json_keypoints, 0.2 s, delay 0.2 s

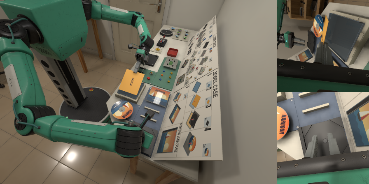R 739 -331 898, 6 54 -84, 99 -11 0, 24. L 574 -9 947, -1 -87 -49, 0 49 -87, 0. Base. Camera 782 -559 1426, -21 63 -75, 93 36 5
{"right": {"points": [731.6, -395.6, 998.3, 717.0, -328.1, 897.7, 760.7, -332.9, 897.7]}, "left": {"points": [575.0, 95.2, 1006.5, 574.2, -4.2, 938.6, 574.1, -14.1, 956.0]}, "base": [0.0, 0.0, 0.000]}

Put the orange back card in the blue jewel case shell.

{"left": {"points": [575.3, 93.5, 1006.8, 574.5, -6.0, 938.8, 574.5, -15.8, 956.2]}, "base": [0.0, -0.2, 0.000]}
